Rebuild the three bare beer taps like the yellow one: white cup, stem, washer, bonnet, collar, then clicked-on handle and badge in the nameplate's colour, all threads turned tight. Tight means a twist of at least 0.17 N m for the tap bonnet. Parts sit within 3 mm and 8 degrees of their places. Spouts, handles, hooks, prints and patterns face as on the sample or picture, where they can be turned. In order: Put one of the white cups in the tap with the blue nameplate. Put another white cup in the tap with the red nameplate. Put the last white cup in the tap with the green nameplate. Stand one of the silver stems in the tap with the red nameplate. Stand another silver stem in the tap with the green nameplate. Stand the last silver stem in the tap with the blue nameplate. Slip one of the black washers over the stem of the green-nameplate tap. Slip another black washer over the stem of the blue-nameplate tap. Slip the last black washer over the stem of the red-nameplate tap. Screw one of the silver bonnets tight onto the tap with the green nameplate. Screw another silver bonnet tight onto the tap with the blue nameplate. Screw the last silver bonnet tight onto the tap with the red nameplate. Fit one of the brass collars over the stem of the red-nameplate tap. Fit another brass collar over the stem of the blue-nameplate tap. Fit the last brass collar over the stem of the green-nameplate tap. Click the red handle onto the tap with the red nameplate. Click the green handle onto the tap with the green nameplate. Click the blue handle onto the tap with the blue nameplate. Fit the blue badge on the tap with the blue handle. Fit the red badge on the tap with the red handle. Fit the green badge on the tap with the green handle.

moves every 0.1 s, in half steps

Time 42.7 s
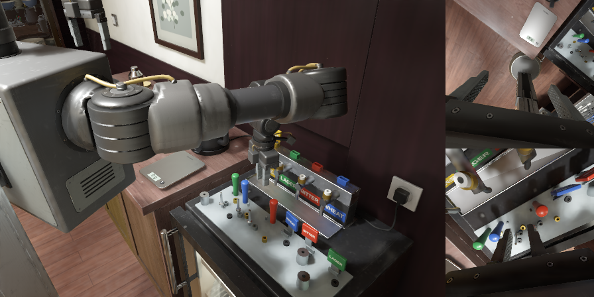C532 R524657447501600500536500407028e546562399 L404554483500600500586500449110e343465455

R432542417e512526468
R447542435
R467536460
R486526480
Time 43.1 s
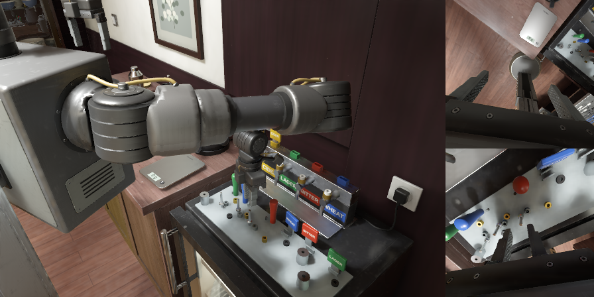C532 R514666435500600500536500407028e548568394 L404555483500600500586500449110e343465455

R495512493
hold
hold
R499522502500500500497
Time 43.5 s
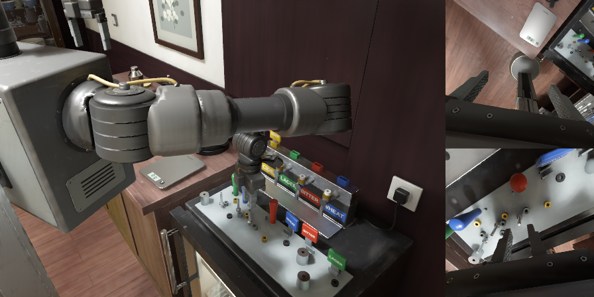C532 R514667435500600500536500407028e548569393 L404555483500600500586500449110e343465455

R499544502
R500550500
R500542500
R500532500
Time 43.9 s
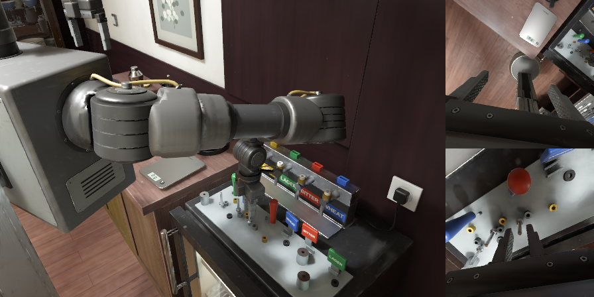C532 R514676435500600499536499407025e546575394 L404555483500600500586500449110e343465455

R500520500
R500508500
hold
R500500500
hold
R500500500500500500475
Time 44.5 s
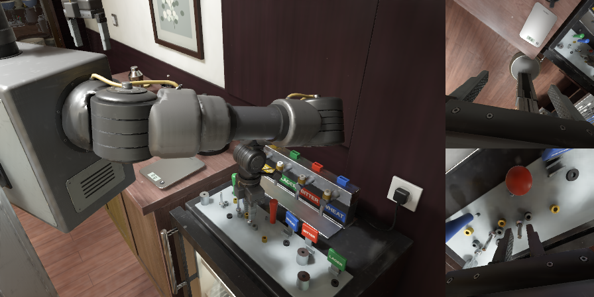C532 R514678435500600500536500407025e546577394 L404555483500600500586500449110e343465455

hold
hold
hold
R500496500
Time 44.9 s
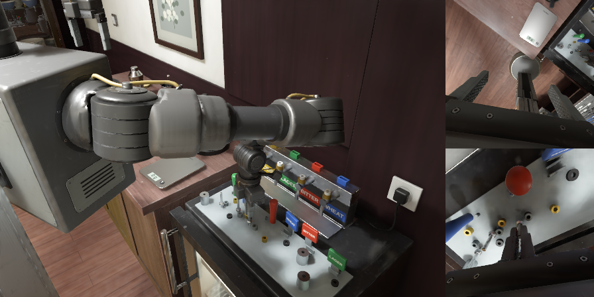C532 R514678435500600500536500407005e546577394 L404555483500600500586500449110e343465455

R502478501
R505452503
R520424509
R539406516e518428485
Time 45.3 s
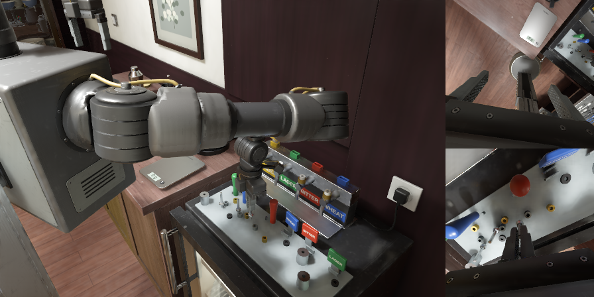C532 R515669436500600500536500407005e547571393 L404555483500600500586500449110e343465455

R559396522
R568398526
R575404530e507426488
R581412531500498500500e500424496
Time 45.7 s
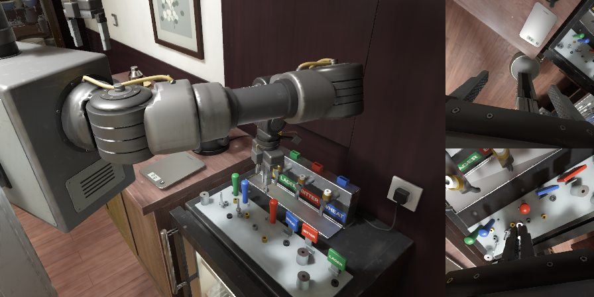C532 R529648441500600500536500407005e550555389 L404555483500600500586500449110e343465455

R585428533e494428506
R587450534e492446509
R588474535
R585494533
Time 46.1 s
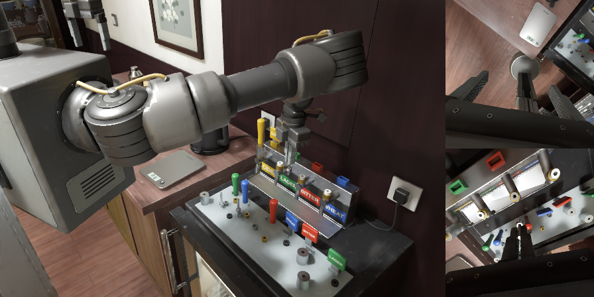C532 R547637448499600500537500407005e549545391 L404555483500600500586500449110e343466455

R564510525
R539520516
R519516507
hold
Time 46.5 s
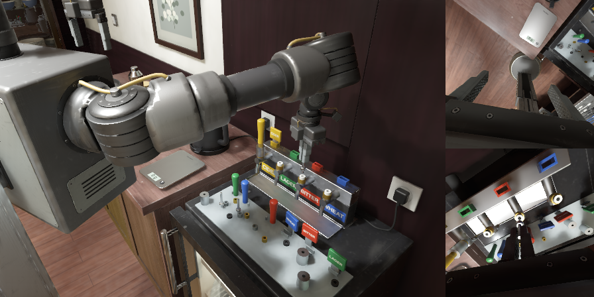C532 R557640452500600500537500407005e547547396 L404555483500600500586500449110e343466454

hold
hold
hold
R499504502
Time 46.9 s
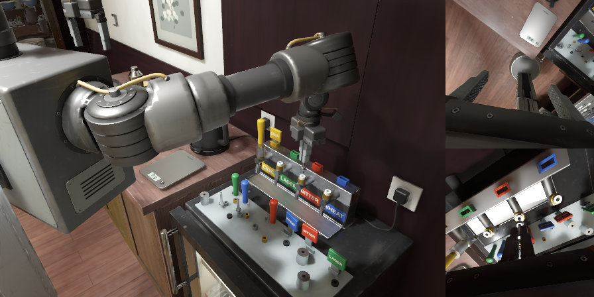C532 R557640451500600500537500407005e547547396 L404555483500600500586500449110e343466454

R499510502
R500512500
R500510500
R498510499
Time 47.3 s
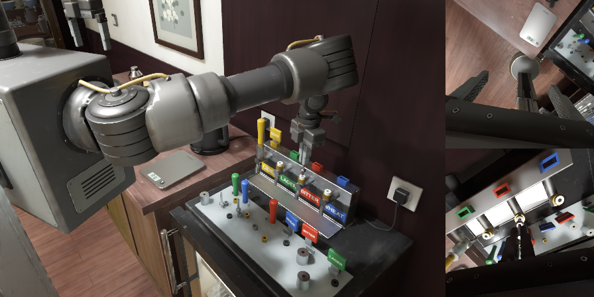C532 R557642452500600500537500407005e547548396 L404555483500600500586500449110e343466454

R498510499
R500510500
R500510500
R500512500
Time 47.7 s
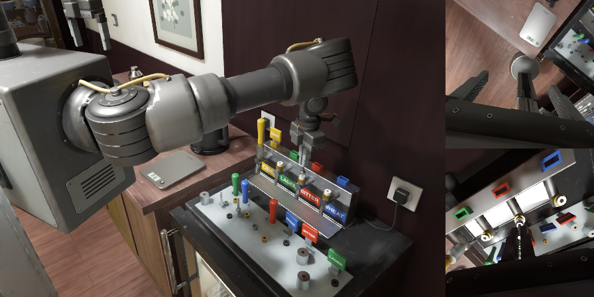C532 R557644452500600500537500407005e547549397 L404555483500600500586500449110e343466454

R500512500
R500510500
R500508500
R500506500
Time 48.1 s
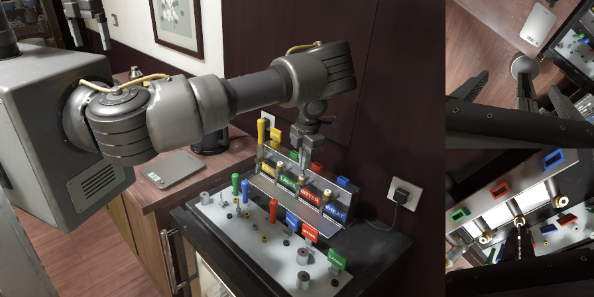C532 R557646452500600500537500407005e547551397 L404555483500600500586500449110e343466454

hold
hold
hold
R502500501
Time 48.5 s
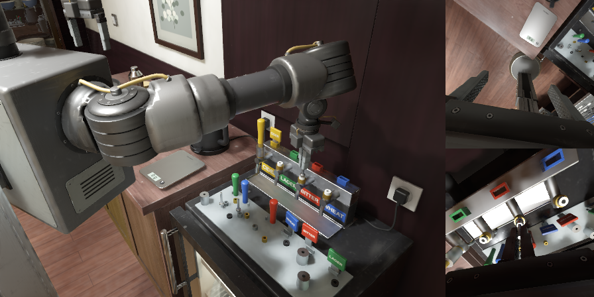C532 R557646452500600500537500407005e547551397 L404555483500600500586500449110e343466454

hold
hold
hold
R500502500501500498520
hold
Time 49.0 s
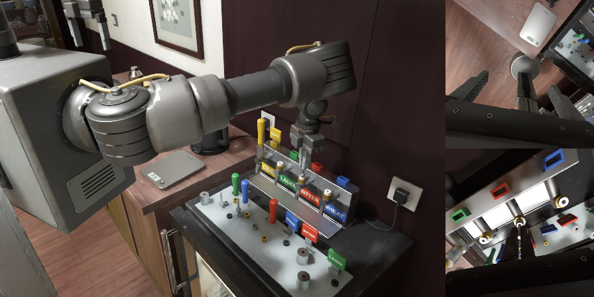C532 R557646452500600500537500407005e547551397 L404555483500600500586500449110e343466454

R500502500500500500500
hold
R500498500
R498484499
